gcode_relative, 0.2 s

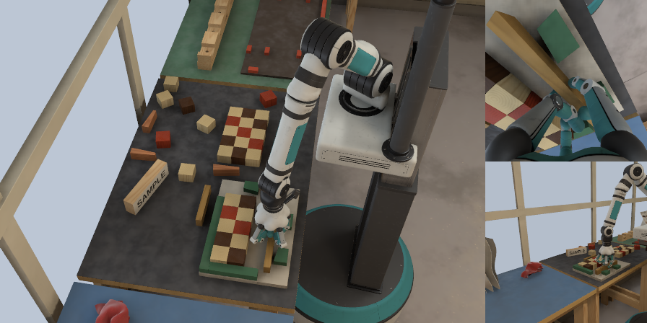R 255 381 50, 0 0 -100, -6 100 0, 39, tips 0 28 100, 17 -5 151, 16 22 109, -16 22 109, -15 -4 150. Base. Camera 96 1303 1467, 17 -63 -76, -97 -25 -1

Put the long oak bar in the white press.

G91 G1 X-0.1 Y0.0 Z-0.3 A0.0 B0.0 C0.0 S38.6
